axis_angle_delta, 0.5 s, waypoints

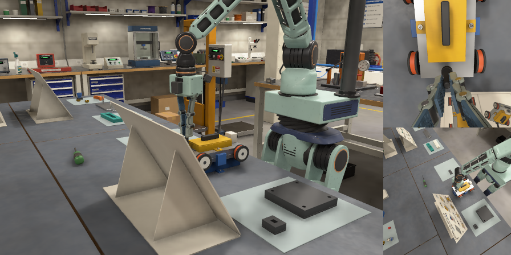R 505 -42 143, 0 0 -100, -23 97 0, 11. Base. Camera 1074 888 442, -52 -82 -26, -84 54 0

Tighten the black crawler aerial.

position: 0.0 0.1 -0.1; rotation: 0.13 0.04 0.99 0.4; gripper: 2.3
base: 0.0 0.0 0.0
